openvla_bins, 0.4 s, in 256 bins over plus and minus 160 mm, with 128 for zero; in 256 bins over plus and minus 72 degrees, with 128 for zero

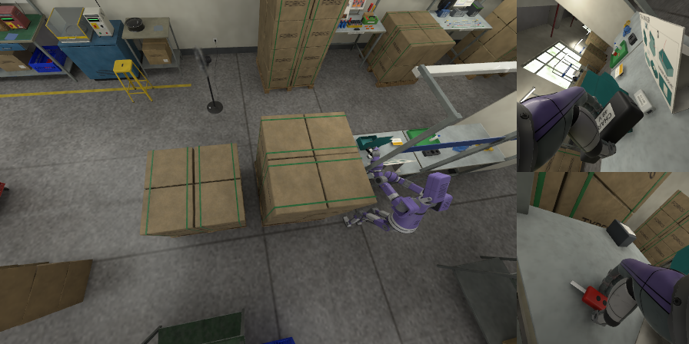R 1414 -5 2296, -2 28 96, -65 -73 20, 40, tips 15 19 124, 21 75 126, 4 74 125, -12 75 122. L 1377 -246 2097, -7 -4 100, -84 54 -4, 53, tips 15 -12 124, 21 -80 126, 4 -81 125, -12 -83 121. Base. Camera 2059, 6 -36 -93

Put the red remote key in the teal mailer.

128 128 128 126 126 129 98 128 130 128 128 126 128 128 126 128 128 126 128 128 128 128 128 128 128 101 128 128 128 128 128 128 128 128 128 128 128 128 128 128 128
